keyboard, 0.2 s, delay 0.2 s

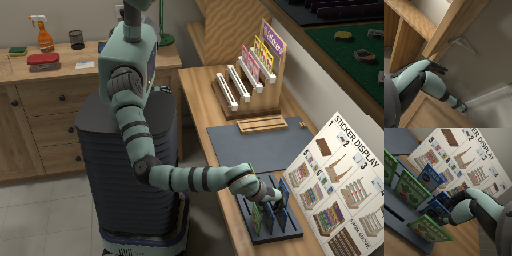R 227 890 731, 7 100 1, 98 -8 19, 14, tips 12 26 105, 18 53 106, 4 53 106. L -162 1115 1679, 50 82 28, -71 57 -41, 81, tips 13 10 103, 18 -89 104, 3 -90 105. Base. Camera 1844, 0 62 79, 100 1 0

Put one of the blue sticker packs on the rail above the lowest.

R> x7 thumb 1 5 0 index 0 -2 0 middle -1 -3 0
